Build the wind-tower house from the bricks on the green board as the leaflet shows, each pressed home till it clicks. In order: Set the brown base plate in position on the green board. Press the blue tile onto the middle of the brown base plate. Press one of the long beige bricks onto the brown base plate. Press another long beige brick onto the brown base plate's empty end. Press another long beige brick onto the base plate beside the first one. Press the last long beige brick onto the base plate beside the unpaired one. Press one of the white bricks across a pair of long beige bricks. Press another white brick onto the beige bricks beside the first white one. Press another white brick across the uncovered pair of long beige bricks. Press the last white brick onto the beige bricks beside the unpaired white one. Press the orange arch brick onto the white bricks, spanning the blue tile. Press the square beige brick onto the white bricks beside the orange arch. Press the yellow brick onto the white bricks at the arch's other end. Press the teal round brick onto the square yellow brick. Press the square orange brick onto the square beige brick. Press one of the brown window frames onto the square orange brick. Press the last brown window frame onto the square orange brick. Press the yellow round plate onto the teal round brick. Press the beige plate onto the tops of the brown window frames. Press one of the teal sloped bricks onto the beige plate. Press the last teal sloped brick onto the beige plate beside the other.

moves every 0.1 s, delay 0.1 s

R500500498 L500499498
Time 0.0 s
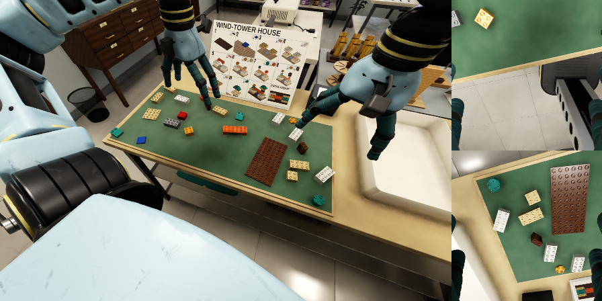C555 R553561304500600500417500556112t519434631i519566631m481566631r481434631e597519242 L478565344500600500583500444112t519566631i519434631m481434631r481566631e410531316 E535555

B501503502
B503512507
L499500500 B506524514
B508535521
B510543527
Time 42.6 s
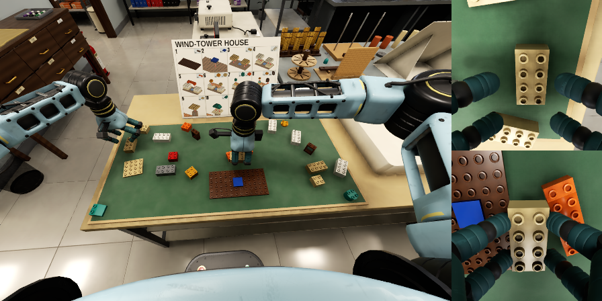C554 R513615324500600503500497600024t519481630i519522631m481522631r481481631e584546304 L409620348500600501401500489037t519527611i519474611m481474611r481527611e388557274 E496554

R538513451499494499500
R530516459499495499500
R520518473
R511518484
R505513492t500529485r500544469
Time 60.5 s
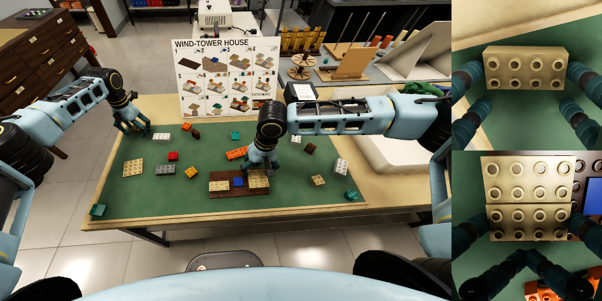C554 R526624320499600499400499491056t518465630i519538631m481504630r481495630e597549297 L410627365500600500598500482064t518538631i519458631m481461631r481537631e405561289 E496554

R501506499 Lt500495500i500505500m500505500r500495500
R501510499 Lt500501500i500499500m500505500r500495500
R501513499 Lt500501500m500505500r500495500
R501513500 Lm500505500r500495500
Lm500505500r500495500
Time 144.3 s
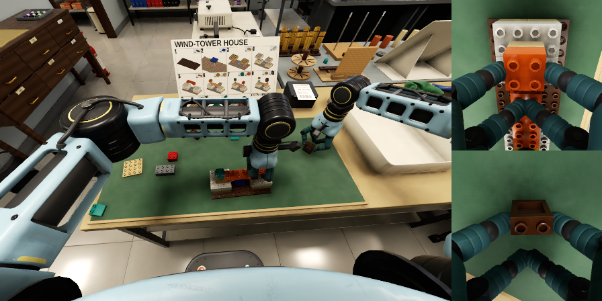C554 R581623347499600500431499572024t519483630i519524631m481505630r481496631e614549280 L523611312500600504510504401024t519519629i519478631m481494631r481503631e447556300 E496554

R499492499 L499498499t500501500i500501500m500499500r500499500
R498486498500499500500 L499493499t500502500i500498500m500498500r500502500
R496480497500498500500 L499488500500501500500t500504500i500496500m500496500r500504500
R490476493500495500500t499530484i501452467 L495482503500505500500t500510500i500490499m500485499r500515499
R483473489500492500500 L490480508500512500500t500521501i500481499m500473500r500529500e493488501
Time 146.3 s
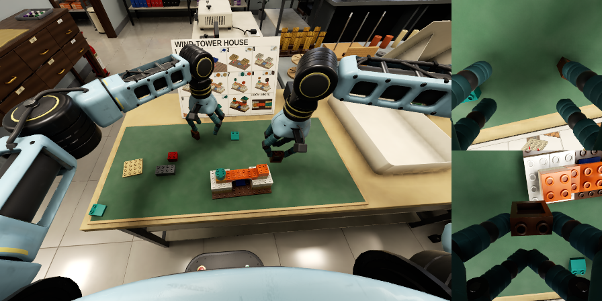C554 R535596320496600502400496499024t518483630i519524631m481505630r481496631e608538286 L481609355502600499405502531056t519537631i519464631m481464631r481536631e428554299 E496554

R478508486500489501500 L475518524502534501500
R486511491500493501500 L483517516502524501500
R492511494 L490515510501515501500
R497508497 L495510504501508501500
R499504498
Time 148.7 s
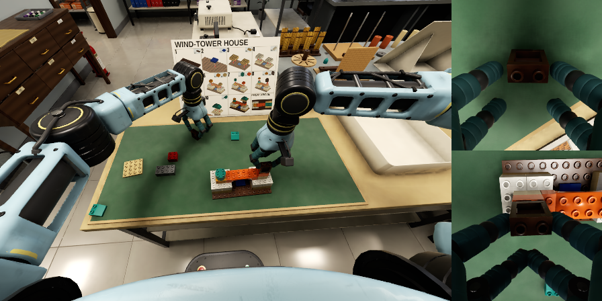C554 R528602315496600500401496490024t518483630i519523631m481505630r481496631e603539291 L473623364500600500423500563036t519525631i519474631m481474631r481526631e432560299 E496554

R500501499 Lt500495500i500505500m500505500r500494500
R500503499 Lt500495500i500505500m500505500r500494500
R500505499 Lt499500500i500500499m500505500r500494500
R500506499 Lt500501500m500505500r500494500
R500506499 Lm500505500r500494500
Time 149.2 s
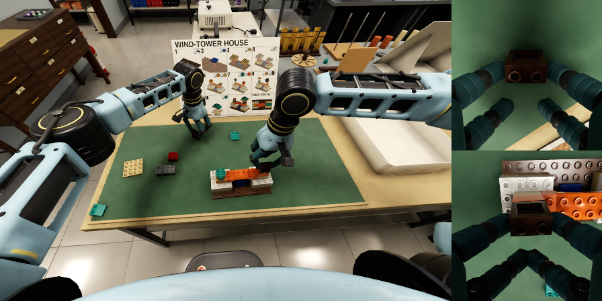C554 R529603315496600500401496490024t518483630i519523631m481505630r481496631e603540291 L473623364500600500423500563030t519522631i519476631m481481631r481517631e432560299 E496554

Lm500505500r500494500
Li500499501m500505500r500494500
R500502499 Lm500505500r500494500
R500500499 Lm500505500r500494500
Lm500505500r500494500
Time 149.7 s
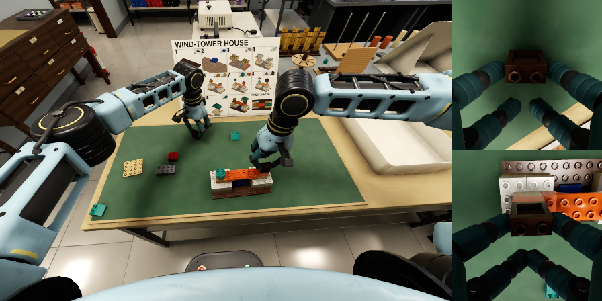C554 R529603316496600499401496490024t518483630i519523631m481505630r481496631e603540292 L473623364500600500423500563032t519523631i519475631m481488631r481509631e432560299 E496554

Lm500505500
Lm500505500
Lt500492498i500512497m500510496r500489495
Lt500479491i500532486m500528482r500472481
Lt500497500i500505499m500506498r500494498
Rt500522490i500461477m500468475r500534473 Lt500486495i500523491m500523487r500477486
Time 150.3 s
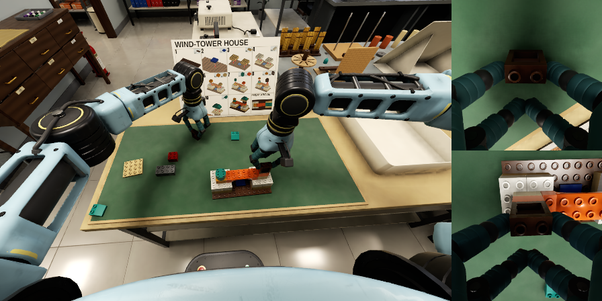C554 R529603315496600500401496490024t518483630i519523631m481505630r481496631e603540291 L473623364500600500423500563026t519520631i519478631m481493631r481504631e432560299 E496554

R500500499t500508497i500485495m500488493r500513493 Lt500475488i500539478m500537471r500463470
R500498499t500499500i500501500m500501500r500499500 Lt500468482i500547468m500544460r500457459
R500493499t500497500i500503500m500503500r500497500 Lm500543460
R500487499t500495500i500504500m500504500r500495500
R501480501500502500500t500486501i500512500m500520501r500478500e499490498 L499494498
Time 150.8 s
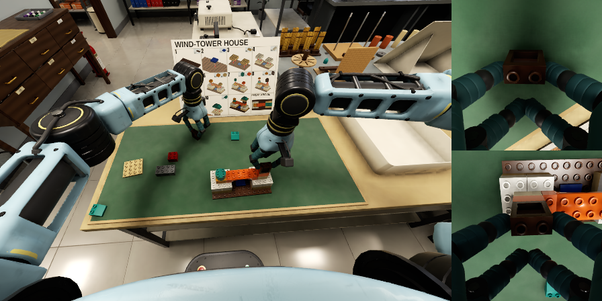C554 R529602315496600500401496490029t518481630i519526631m481508631r481494631e603540291 L473623364500600500423500563024t519518630i519478631m481494631r481503631e432560299 E496554

R503477505500506500500r500478500 L500488497
R508480514500513499500t501495501i500505500m500516500 L504480495500498500500
R514487522500522499500i500497500 L509474491500496500500
R521494533500531499500i500493500 L519469483500491500500
R527501541500539499500t500501500m500502500 L529467474500487499500
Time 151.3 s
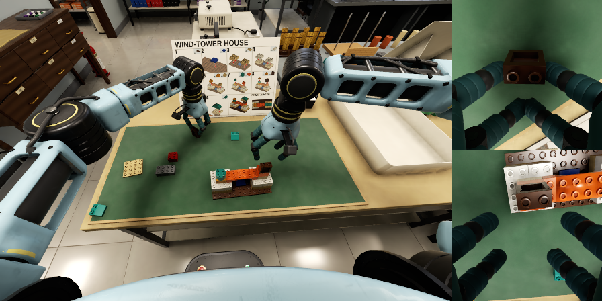C554 R531595319496600500400496502049t519470631i519535631m481527631r481472631e604537290 L474618363500600500422500562024t519518630i519478631m481494631r481503631e431558299 E496554

R531507549500546499500 L538467467499484499500
R534511553500551499500e497502503 L544468461499481499500
R536515556500553499500 L548471458499480499500e511488502
R537517557500554498500 L550474457499479499500e516488502
R536520557501553498500 L550477456499478499500e519488502
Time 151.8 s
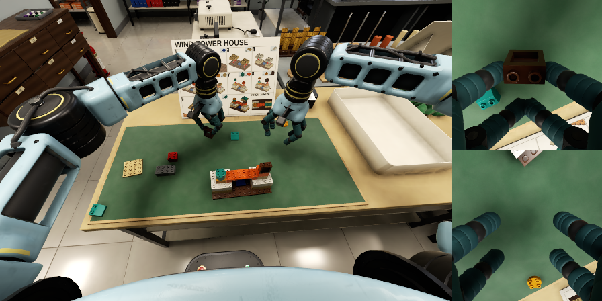C554 R542598338497600500419498559042t519471631i519529631m481529631r481471631e603538290 L488606351501600501410500544024t519518630i519478631m481494631r481503631e431553299 E496554

R536522556501553498500 L551479455498477498500
R535525556501553498500 L551482455499477498500
R535526554501552499500 L552484454499477498500
R532527551501548499500 L551488455499478498500
R529528546501544499500 L548492458499479498500
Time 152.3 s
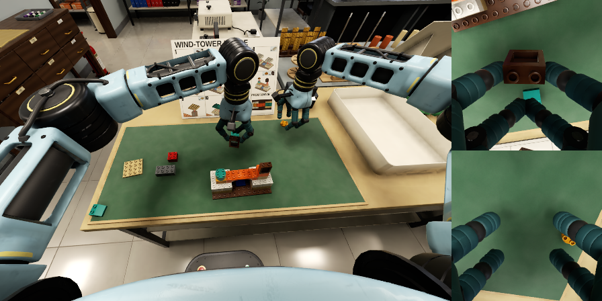C554 R557607361499600499479501598042t519471631i519529631m481529631r481471631e597542296 L509598334502600501401502514024t519518630i519478631m481494631r481503631e439549300 E496554

R524528538501537499500 L541499463499482499500
R519526530501529499500 L533506470499486499500
R513523520501520499500 L521511480500491499500
R508519512502513499500 L511513488500495499500e508505499
R503513506 L504510494t499471484i500547467e504503500
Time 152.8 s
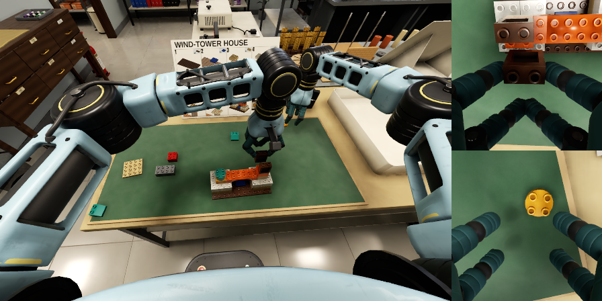C554 R566618376499600498528502596042t519471631i519529631m481529631r481471631e585550303 L525598321503600500400503491024t519518630i519478631m481494631r481503631e450549299 E496554

Le502502500
hold
hold
hold
hold
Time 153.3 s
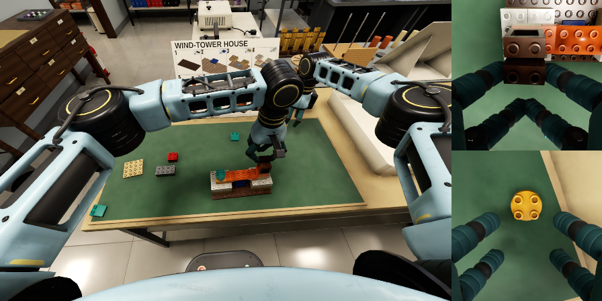C554 R567622378500600500533500594042t519471631i519529631m481529631r481471631e583552304 L526601320503600501401503489024t518518630i519478631m481494631r481503631e450551299 E496554

hold
hold
R499498498
hold
L498500499
hold
hold
L499499499
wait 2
Rt500498501i500502501m500502501r500498501
Rt500489502i500511502m500511502r500489502
Rt500476502i500524502m500524502r500476502
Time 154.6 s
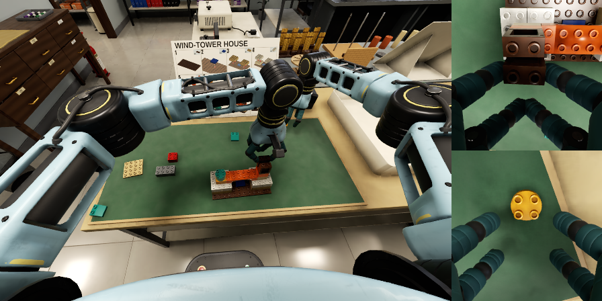C554 R567622378500600500533500594043t519471631i519529631m481529631r481471631e583552304 L526601320503600500401503489024t518518630i519478631m481494631r481503631e450551299 E496554

Rt500471500i500532500m500532500r500468500
Rt500474498i500528498m500528498r500472498
hold
Lm500542460r500459459
Lm500541460r500460459
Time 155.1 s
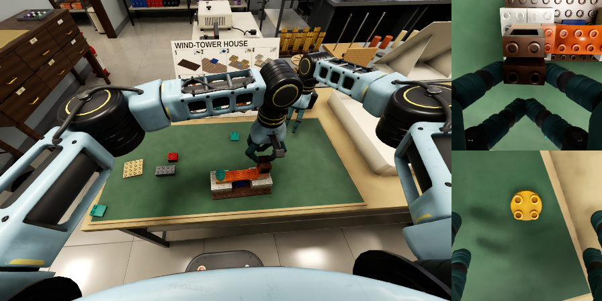C554 R567622378500600500533500594110t519437632i519563632m481562632r481437632e583552304 L526601320503600501401504489024t518518630i519478631m481494631r481503631e450551299 E496554

Lt501471485i500547466
R499499498t500511500i500489500m500489500r500511500 L499500498500499500500m500541461r500460460
R499500498 L500502496499498499500
R499501498t500510499i500489499m500489499r500511499 L500503496499497499500r500459460
R499502498t500510499i500490499m500490499r500510499 L499504497
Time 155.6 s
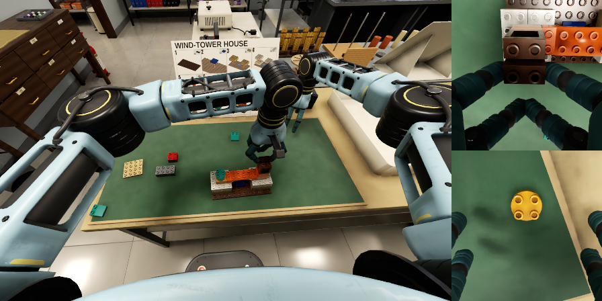C554 R567622378500600500533500594096t519445632i519557632m481556632r481444632e583552304 L526602319504600500401504488024t519518630i519478631m481494631r481503631e450551299 E496554

R499503498t500511499i500490499m500489499r500511499 L498503498500499500500m500542461
R499504498t500512493i500488495m500488494r500512494
R499506498t500513487i500488489m500487488r500513488
R499508498t500515483i500482483m500483483r500517483 L500501499
R499512498t500510497i500487498m500488498r500512498
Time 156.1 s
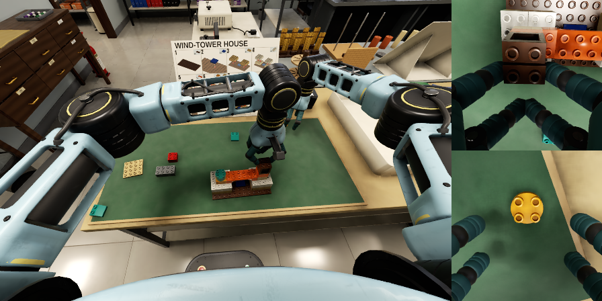C554 R567624378500600500533500594062t519462622i519540625m481539624r481461624e583553304 L526603319504600500401504486024t519518630i519478631m481494631r481503631e450552299 E496554

R499516498t500500499i500497495m500497495r500503495 L500501499
R499519498t500501498i500498497m500499498r500502498 L499502499
R499519499t500510493i500486492m500486492r500514492 L499504499
R500518499t500503496i500498495m500498495r500502495 L499506499
R500514499500500500500t500505498i500492496m500492496r500508496 L499507499
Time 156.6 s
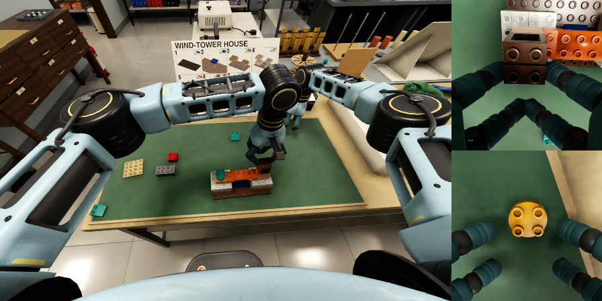C554 R567631378500600500533500594036t519473615i519526616m481526616r481474616e582557305 L526603319504600500401504487024t519519630i519478631m481494631r481503631e450552299 E496554

R499510498t500510493i500485490m500484490r500515490
R499506498t500498499i500503498m500503499r500497499 L499504499
Ri500507500 L499503499
Rt500491503i500512503 L499501499
L499500499
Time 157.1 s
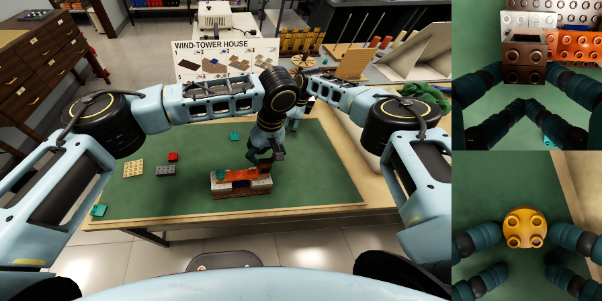C554 R567634378500600500533500594035t519474612i519525612m481524612r481476612e580559305 L526604319504600500401504487024t519518630i519478631m481494631r481503631e450553300 E496554

R499501499t500496501i500505501m500505501r500495501
Rt500496501i500505501m500504501
Rm500504501r500496501
hold
Rm500503501r500497501
Rm500503501
Rt500508497i500492497m500492497r500508497
Rt500509497i500491497m500491497r500509497
hold
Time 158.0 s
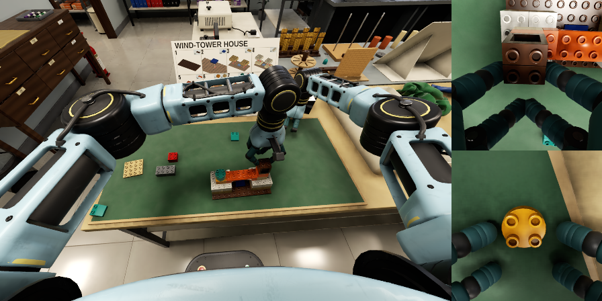C554 R567634378500600500533500594040t519472612i519528612m481528612r481472612e580559305 L526604319504600500401504487024t519518630i519478631m481494631r481503631e450552300 E496554

Rt500507498i500492498m500493498r500507498
Rt500501499i500499499m500494499r500506499 L499500499
Rm500494499r500506499
Rt500502498i500496497m500498498r500502498
Rt500504498i500493497m500498498r500502498
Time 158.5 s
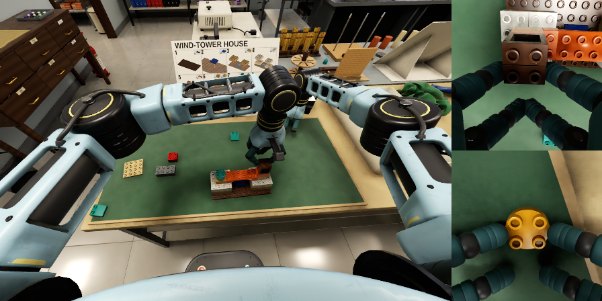C554 R567634378500600500533500594026t519480610i519522610m481516609r481484609e580559305 L526604319504600500401504487024t519518630i519478631m481494631r481503631e450552299 E496554

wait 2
Rt500503499
Rt500503499i500495498m500498499r500502499
hold
Rt500504499i500494498m500497499r500503499
hold
Rt500505498i500493497m500498499r500502499
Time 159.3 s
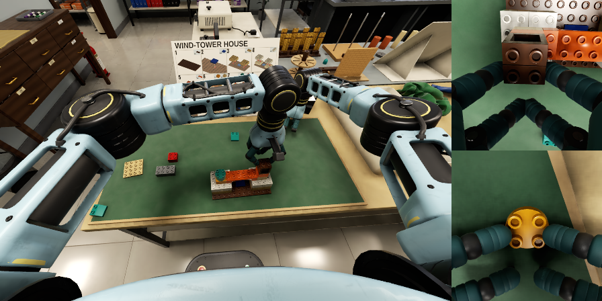C554 R567634378500600500533500594020t519482608i519519608m481512606r481488606e580559305 L526604319504600500401504487024t519518630i519478631m481494631r481503631e450552300 E496554

hold
Lt500485494i499528487m500526484r500475483
R500500498 Lt500499500i500499500m500501500r500501500
R500499498 L499497499t500502500i500498500m500498500r500502500
L499491499t500504500i500496500m500496500r500504500
R499498498 L497483500t500511501i500491500m500484500r500514500
R499497498 L493474500t500514501i500488500m500480500r500522500
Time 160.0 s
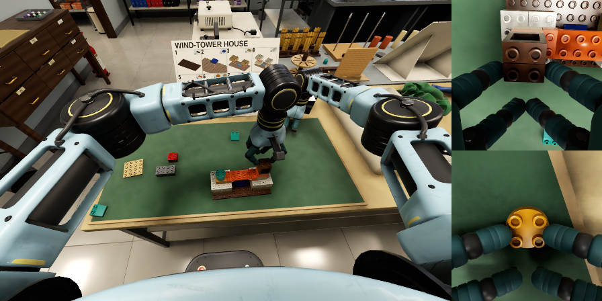C554 R567634378500600500533500594020t519483608i519519609m481511606r481489606e580559305 L526602319504600500401504487032t519522630i519474631m481491631r481507631e450552299 E496554

R499495498 L482472501t500508501i500493500m500482500
R499491498 L467476502500499500500t499500500i500501500
R497485497500499500500t500505498i500491496m500499500r500501500 L451482503500498500500t500496500i500505500
R494477494500496500500 L438489504500498501500t500497500e446497499
R487471487500490500500 L430496505500498501500e438499494
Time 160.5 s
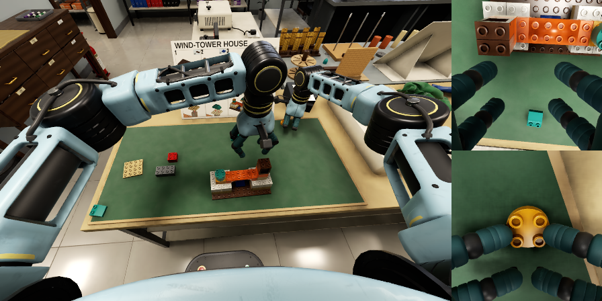C554 R567631378500600500533500594020t519483609i519519609m481511606r481489606e581558305 L515594320504600500401504485044t519529631i519469631m481472631r481528631e442549300 E496554

R477467478500482500500 L426501506500498501500
R467467469500474500500e521476491 L425505505499498502500
R458467461500467500500t500504498i500493496m500501501r500499501e519473490 L425507506499498502500
R452470455499462500500 L425510505499498502500
R449473451499458500500 L425513505500497502500
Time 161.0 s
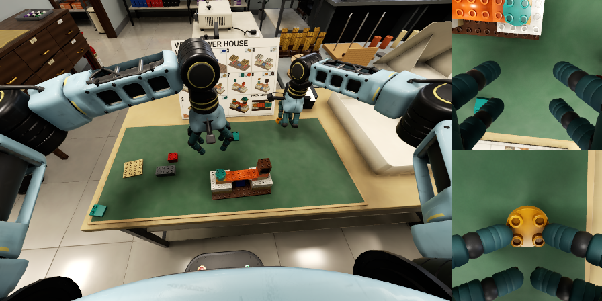C554 R556619368500600501503499600020t519483609i519519610m481511606r481489606e590549301 L487594323503600500402503483042t519529631i519471631m481471631r481529631e417549295 E496554

R447475450499457500500 L426515506
R446477450499456500500 L426516506499498501500
R445480450499456500500 L426518506499498501500
R445482450499455500500e490490504 L427519505500498502500
R444484449499455500500e484490507 L428521505500497502500
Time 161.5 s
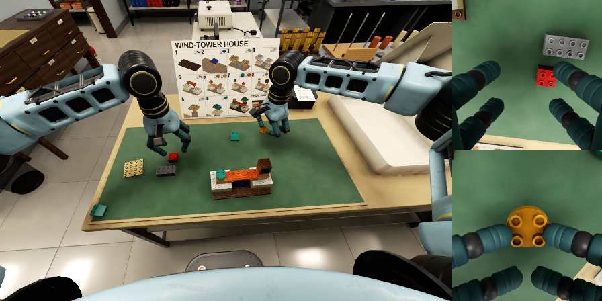C554 R535610349500600501447499585020t519483609i519519610m481511607r481489607e593543299 L458601326503600500402503480042t519529631i519471631m481471631r481529631e396553283 E496554

R444486448499454500500e479490509 L429523505
R444488448499454500500e476491510 L430526505500498502500
R445491448499454500500 L432529505500498502500
R446495449499455500500 L438531504
R448498451499457500500 L447532503500498501500
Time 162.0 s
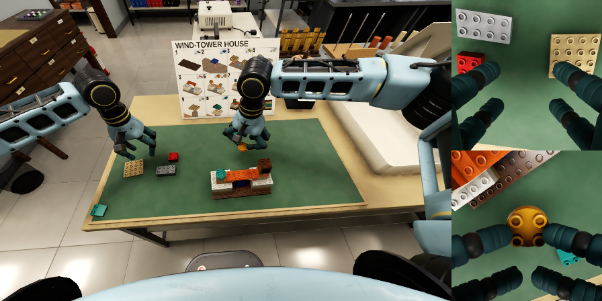C554 R513605330500600502407500538020t519483609i519519610m481511607r481489607e586539302 L430611328502600500403501477042t519529631i519471631m481471631r481529631e384556269 E496554

R454504456499462501500 L460530503
R462510464499469501500 L474526502
R473515473499477501500 L486519500
R484518484e483508505
R493515491499493501500e490506503
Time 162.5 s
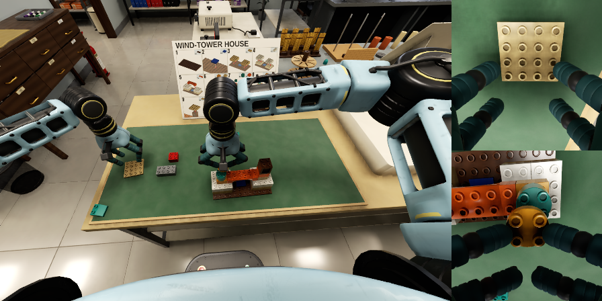C554 R497608315500600501400500493020t519483609i519519610m481511607r481489607e574540306 L417621329501600500403501476042t519529631i519471631m481471631r481529631e381559262 E496554

R498510496
hold
hold
hold
hold
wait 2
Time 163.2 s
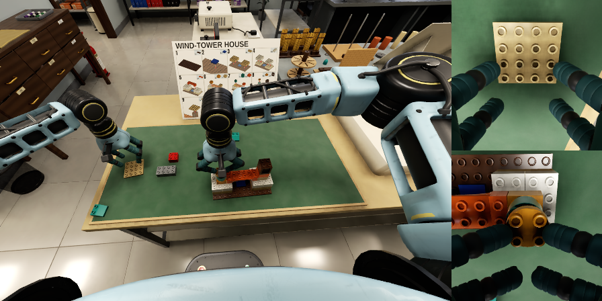C554 R496611314499600500401499489020t519483609i519519610m481511607r481489607e571542307 L417622329501600500403501475042t519529631i519471631m481471631r481529631e380559262 E496554

R503500499 L503499499
R503500500
hold
L502499500
hold
hold
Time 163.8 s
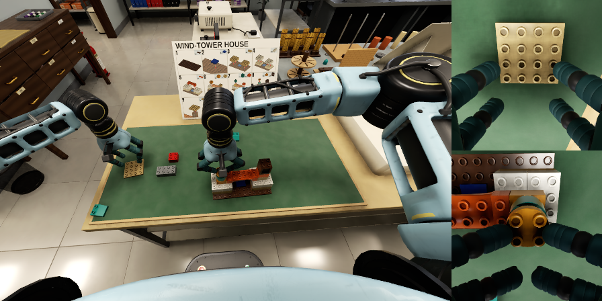C554 R496611314499600500401499489020t519483609i519519610m481511607r481489607e572542307 L417622329501600500403501475042t519529631i519471631m481471631r481529631e380559262 E496554

L501499499
hold
Lt500504501i500497501m500496501r500504501
Lt500515503i500486503m500485503r500515503
Lt500525502i500473502m500472502r500528502
Rt500503499 Lt500530499i500468499m500468499r500532499
Lt500524497i500474497m500475497r500525497
Li500485497
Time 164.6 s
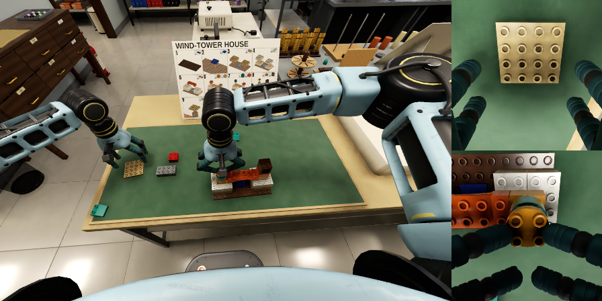C554 R496611314499600500401499489020t519483609i519519610m481511607r481489607e572542307 L417622329501600500403501475087t519552634i519449634m481449634r481551634e381559262 E496554

hold
Lr500503499
Lt500497500i500503499m500502499r500497499
R500500499501500499500 L501500499500500501500t500487500i500512500m500511500r500489500
R500501499 Lm500511500r500488500
R500502499501499499500 L500501498t500488500i500512500m500511500r500488500
